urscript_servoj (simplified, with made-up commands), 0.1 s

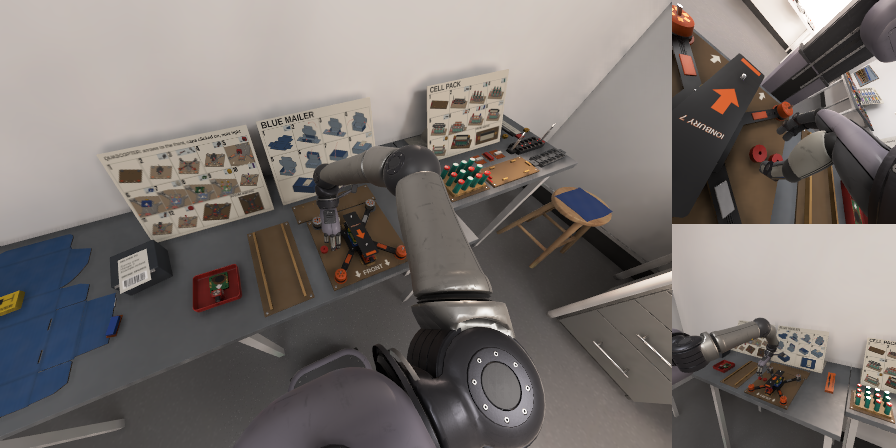R joints 102 22 33 67 -28 -81 -150, 461 -161 55, -1 0 -100, -96 28 1, 42, tips 13 12 105, 20 67 105, 5 67 105, -9 34 56. Torso joints 813. Base. Head -22 55. Camera 119 -29 665, 53 -21 -82, -38 -93 0
servoj([1.7736, 0.3896, 0.5736, 1.1650, -0.4849, -1.4167, -2.6150])
rq_move(121)
set_thumb([0.013, 0.012, 0.105])
set_index([0.020, 0.067, 0.105])
set_middle([0.005, 0.067, 0.105])
set_ring([-0.009, 0.034, 0.056])
set_torso([0.813])
set_base([0.000, 0.000, 0.0000])
set_head([-0.3848, 0.9613])

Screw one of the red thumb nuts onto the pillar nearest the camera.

servoj([1.7537, 0.3836, 0.5727, 1.1516, -0.4880, -1.4024, -2.6210])
set_index([0.020, 0.067, 0.106])
set_middle([0.005, 0.067, 0.104])
set_ring([-0.009, 0.034, 0.055])
set_base([0.000, 0.000, 0.0001])
